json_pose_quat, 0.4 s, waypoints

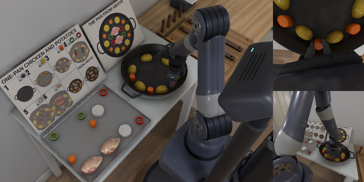R 351 -177 901, 0 1 -100, 38 -92 0, 28. Base. Camera -67 578 2072, 36 -43 -83, -75 -66 1
{"arm": {"position": [0.351, -0.177, 0.901], "rotation": [0.003, -0.981, -0.196, -0.002], "gripper": 0.028}, "base": [0.000, 0.000, 0.000]}

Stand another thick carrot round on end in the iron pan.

{"arm": {"position": [0.352, -0.177, 0.885], "gripper": 0.043}}
